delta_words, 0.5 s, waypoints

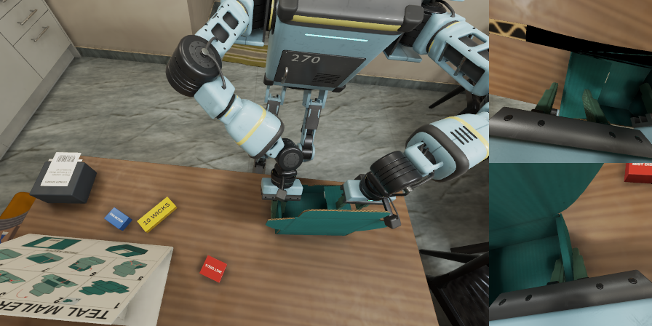R 129 675 190, -3 83 -56, -100 -3 1, 10. L 333 612 205, 0 100 -1, -100 0 3, 48. Base. Camera 1497, 4 87 48, 100 -4 0

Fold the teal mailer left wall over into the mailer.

R left 1 down 6 near 1 tipnear 1 tipleft 1 close 1 L left 2 down 37 tipaway 0 close 9 B500500500
